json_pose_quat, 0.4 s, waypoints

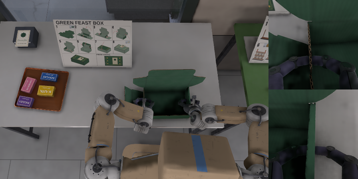R 448 -134 24, 70 7 -71, 7 -100 -2, 5, tips 0 -13 128, 0 8 128. L 435 113 33, 79 -6 -61, -3 -100 7, 0, tips 0 2 129, 0 -13 130. Base. Camera 29 160 1297, 34 1 -94, 5 -100 1
{"right": {"position": [0.448, -0.134, 0.024], "rotation": [0.024, -0.924, -0.029, -0.380], "gripper": 0.005, "thumb": [0.000, -0.013, 0.128], "index": [0.000, 0.008, 0.128]}, "left": {"position": [0.435, 0.113, 0.033], "rotation": [0.035, 0.897, 0.003, 0.441], "gripper": 0.000, "thumb": [0.000, 0.002, 0.129], "index": [0.000, -0.013, 0.130]}, "base": [0.000, 0.000, 0.000]}

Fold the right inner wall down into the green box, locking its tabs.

{"right": {"position": [0.446, -0.131, 0.014], "rotation": [0.021, -0.910, -0.030, -0.413], "gripper": 0.000, "thumb": [0.000, -0.009, 0.126], "index": [0.000, 0.001, 0.124]}, "left": {"position": [0.434, 0.113, 0.032], "rotation": [0.037, 0.897, 0.003, 0.440], "thumb": [0.000, -0.004, 0.125], "index": [0.000, -0.002, 0.124]}, "base": [0.000, 0.000, 0.001]}
